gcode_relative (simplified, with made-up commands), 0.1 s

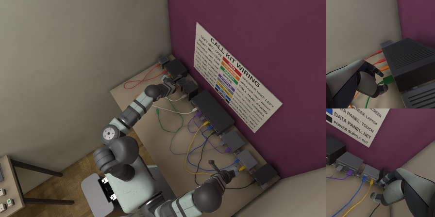R 481 -218 209, 9 21 -97, 94 -33 1, 12, tips 12 22 104, 12 57 105, 6 37 62, -8 34 55. L 588 510 65, 44 10 -89, 21 -98 0, 10, tips 6 -26 103, 13 -59 105, 6 -37 54, -8 -35 48. Base. Camera 181 -236 1411, 16 39 -91, 83 -55 -9

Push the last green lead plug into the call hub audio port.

T1 G91 G1 X0.0 Y0.0 Z0.0 A0.0 B0.0 C0.0 S12.7
T2 G91 G1 X-16.5 Y-5.7 Z9.7 A-0.1 B-0.7 C1.4 S18.5
T2 M100 (thumb) 1.1 0.0 -0.5
T2 M100 (index) -0.2 1.3 -0.4
T2 M100 (middle) -1.0 0.7 1.5
T2 M100 (ring) 0.0 -0.3 1.5
